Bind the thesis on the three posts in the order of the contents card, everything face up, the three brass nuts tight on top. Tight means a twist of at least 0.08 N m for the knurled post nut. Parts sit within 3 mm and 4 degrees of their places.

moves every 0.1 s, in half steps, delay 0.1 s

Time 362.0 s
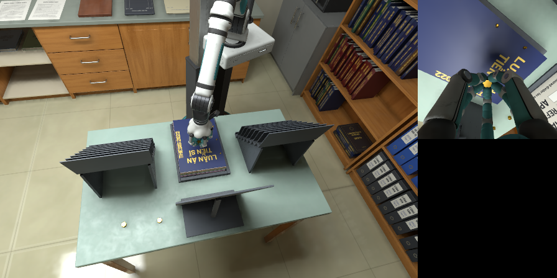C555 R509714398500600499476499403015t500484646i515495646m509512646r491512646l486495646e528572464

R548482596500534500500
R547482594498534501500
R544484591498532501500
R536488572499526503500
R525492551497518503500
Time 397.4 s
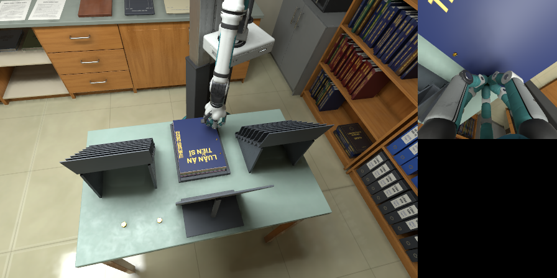C555 R524725427500600500498500600009t500488644i511497643m506511643r490509644l489492644e532569466

Rt500503498i494501497m497493497r508494495l506506496
Rt500504497i493501496m497492495r509493494l507506495
Rt500505497i492501495m496491494l508505494
Rt500506497i491502494m495490494r509491493l509506494
R500500500500500500500t500506497i489502494m494490493r510491492l510506493
Ri489502493m494489493r510490492l511506493
hold
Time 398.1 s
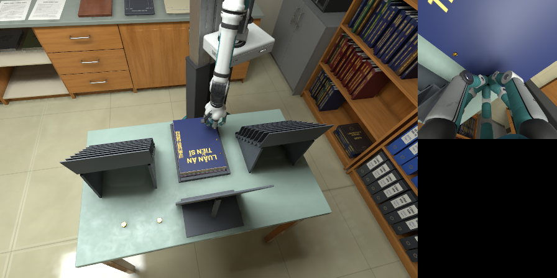C555 R524725427500600500499500600007t500490643i512497644m506510644r491508644l488494644e532569467

Rt500505497
R500498500500500500500
hold
Rl510506493
hold
Rr510491492
Rt500500499i494501496m497494496r506496495l505504496
Rt500493502i503498501m503502500r500504500l496501501
Rt500488503i509496503m506507502r496509502l490499503
Rt500489503i510496503m507508503r495510503
R499500503t500494502r496506503
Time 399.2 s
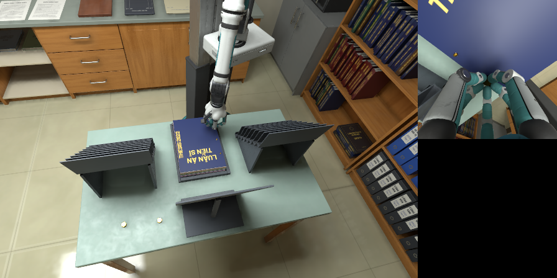C555 R524725426500600500499500600023t500480646i518494646m511515645r489515646l481494646e532569467

R499502503500492500500i503499501m502503501r498503501
R501506504500468500500l499499500
R501508502500446500500
R501506502500438500500
R499502503500442500500t500502500i498500500m499498500r501498500l501500500
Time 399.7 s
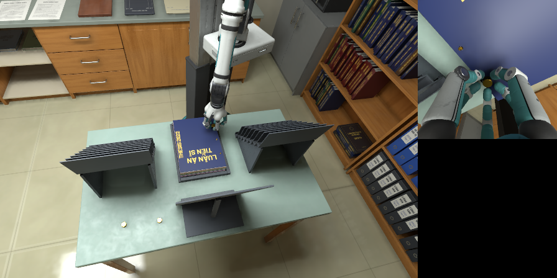C555 R524727427500600500466500594029t500478647i521493647m513518646r487518647l479493646e532570466

R499498503499464498500t500505500i495501500m498496500r503496500l504501500
Rt500505500m497496500r503496500
Rt500505500i495502500m497496500r503496500l504501500
R501500502t500504500i496502500m497496500r503496500l504501500
Rt500501500i499501500m499499500r501499500l502501501
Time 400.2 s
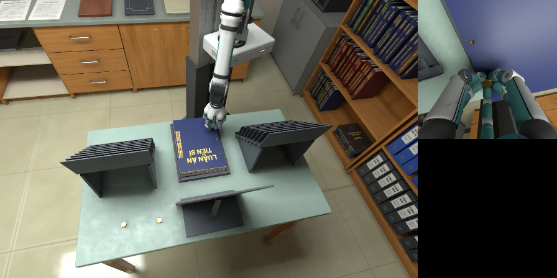C555 R524727427500600500452500588017t500484647i516495647m510514647r490514648l483494647e532570466

Rt500503498i496501497m497496497r503496497l504501498
Rt500506496i491503494m494492494r506492494l508503495
Rt500508495i489503493m493491493r507490493l509503493
Rl509503494
Rm494491494
hold
Ri491503495
hold
hold
R501496502
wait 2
R501496502500514500500t500509495i489504493m493489493r508489492l510504494
R501496502500528500500t500511494i486505492m491487491r509486490l513505492
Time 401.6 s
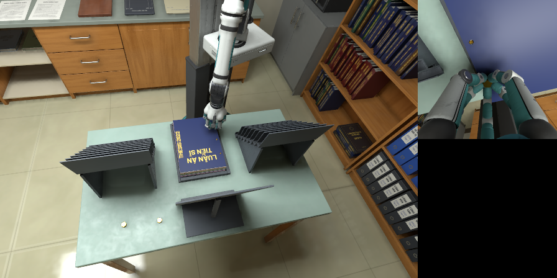C555 R524727427500600500453500588015t500485646i514495645m509512646r491513646l485495645e532570466

R501496502500534500500i485505491l514505492
R501496502498534501500i485506491
R501496502498534501500i486508491m489488490r508485490
R501496502500532500500
R501496502500520500500i486509491m487490491r505483491l513501493
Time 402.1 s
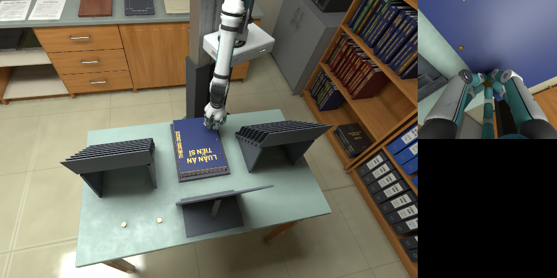C555 R524727427500600500482500598014t500485646i514493645m511510645r494514646l485497645e532570466

R501496502500508500500i486509491m486491491r504482490l514499492
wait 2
Rt500506497i493505496m493495496r503491495l508499496
Rt500501500i500499500m501500500r501500500l500501500
Rt500499500r500501500l499500500
Ri501500500m500501500
Rt500499499r499500499
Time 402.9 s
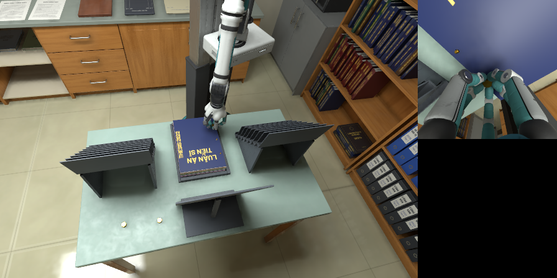C555 R524726427500600500488500599019t500483646i515492646m513512646r493516646l483497645e532570466

Rt500499499i501500499m500501499l499499499
Rt500495500i505499499m502504499r496504500l496498500
Rt500494501i508499500m503508500r494505501l494497501
Rt500495501i507500501m502507501r494504501l495497502
Rt500497500m500504501r496501500
R499488503m500502501r498500500l498498501
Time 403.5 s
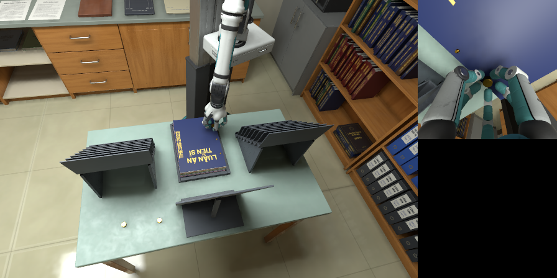C555 R524726427500600500488500599031t500477647i522492646m515518646r487520647l478494646e532570466

R501472502t500499500
R505460503500494500500
R514458504500482500500
R530458507500460500500
R548460512500438500500
